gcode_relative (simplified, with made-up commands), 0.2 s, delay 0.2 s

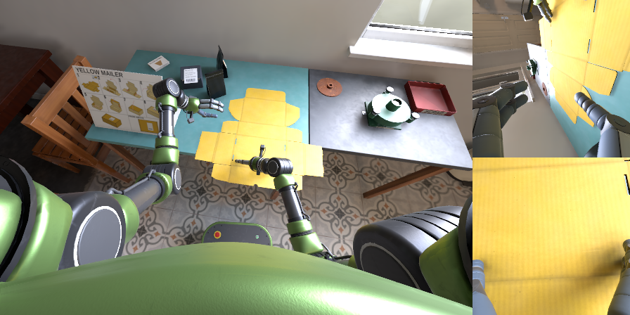R 466 -84 781, 44 -5 -90, -7 -100 3, 126, tips 0 -103 127, 12 102 129, -12 104 128. L 638 119 944, 7 -92 -39, 19 40 -90, 72, tips 0 45 145, 12 -44 147, -12 -44 147. Base. Camera 94 4 1622, 43 2 -90, 5 -100 0

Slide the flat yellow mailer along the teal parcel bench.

T1 M100 (middle) 0.0 -1.0 -0.1
T2 G91 G1 X0.0 Y0.0 Z0.0 A0.0 B0.0 C0.0 S72.4
